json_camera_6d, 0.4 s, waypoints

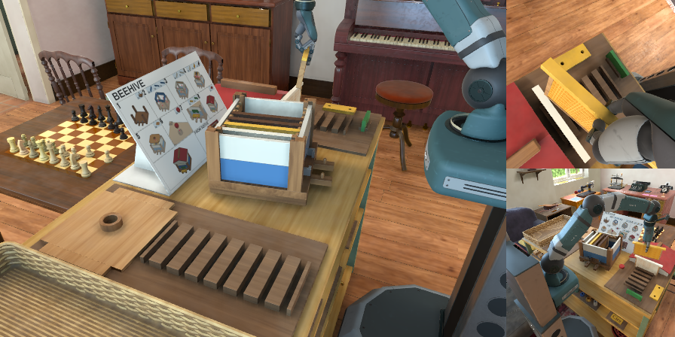R 127 -391 1289, -59 61 53, 78 60 18, 0, tips 24 76 98, 22 117 119, 5 40 64. Base. Camera 611, 0 -85 -53
{"arm": {"position": [0.127, -0.391, 1.289], "rotation": [0.213, -0.518, 0.828, 0.777, 0.603, 0.177], "gripper": 0.000, "thumb": [0.024, 0.076, 0.098], "index": [0.022, 0.117, 0.119], "middle": [0.005, 0.040, 0.064]}, "base": [0.000, 0.000, 0.000]}

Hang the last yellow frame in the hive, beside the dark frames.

{"arm": {"position": [0.125, -0.382, 1.265], "rotation": [-0.103, -0.529, 0.843, 0.793, 0.467, 0.390], "gripper": 0.000, "thumb": [0.024, 0.081, 0.093], "index": [0.022, 0.113, 0.121], "middle": [0.005, 0.040, 0.063]}, "base": [0.000, 0.000, 0.000]}
